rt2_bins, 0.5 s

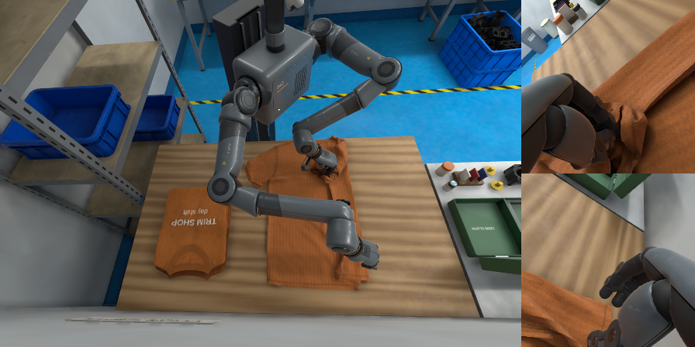R 649 -294 132, -7 -3 -100, 88 47 -8, 40, tips 17 19 124, 26 75 125, 6 75 124, -15 75 121. L 375 -59 35, 0 0 -100, -77 -64 0, 0, tips 17 -52 118, 24 -56 124, 6 -59 125, -13 -52 121. Base. Camera 565 -568 957, -38 30 -87, 73 68 -8

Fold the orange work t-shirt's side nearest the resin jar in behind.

0 128 128 128 128 128 128 149 128 128 128 128 128 128 128 128 128 128 128 128 117 111 130 119 139 120 255 128 128 128 128 128 128 128 128 128 128 128 128 128 128 128
